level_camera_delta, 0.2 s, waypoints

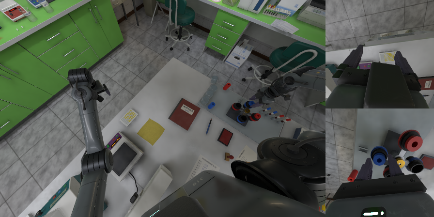R 619 679 308, -1 100 0, -16 0 -99, 45. L -379 586 305, -16 99 7, 84 10 53, 94. Camera 814, 0 93 36, 100 0 0

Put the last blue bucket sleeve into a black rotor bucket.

R490487501500501500500 L500500500
